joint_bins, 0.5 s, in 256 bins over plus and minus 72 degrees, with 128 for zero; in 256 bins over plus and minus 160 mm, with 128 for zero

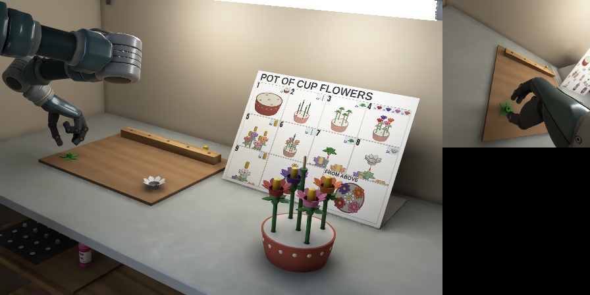R joints 71 39 -99 115 36 -99 125, 479 -120 59, 0 0 -100, 73 -68 0, 26, tips 16 27 125, 24 67 126, 6 68 125, -10 40 66, -21 40 60. Torso joints 754. Base. Camera -698 -898 543, 90 26 -34, 29 -96 3

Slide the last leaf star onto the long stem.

123 127 126 123 123 132 129 68 128 128 128 128 128 128 128 128 128 128 128 128 128 128 128 128 128 128 128
